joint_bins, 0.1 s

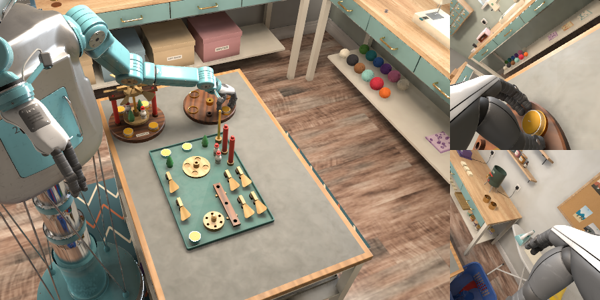R joints 112 29 -68 102 78 -109 73, 440 -115 614, 0 0 -100, 100 -8 0, 96, tips 15 -12 123, 21 106 124, 4 106 125. L joints -15 29 47 66 6 -49 45, 145 728 42, 0 0 -100, -7 -100 0, 46, tips 15 -16 125, 24 -77 125, 6 -76 125. Torso joints 558. Base. Camera 966 -324 1208, -42 54 -73, 76 65 4

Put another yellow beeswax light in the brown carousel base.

128 128 128 128 128 128 128 255 128 128 128 128 128 128 128 128 128 126 127 129 134 129 124 128 124 128 128 128 128 128 128 128 128 128 128 128 128 128
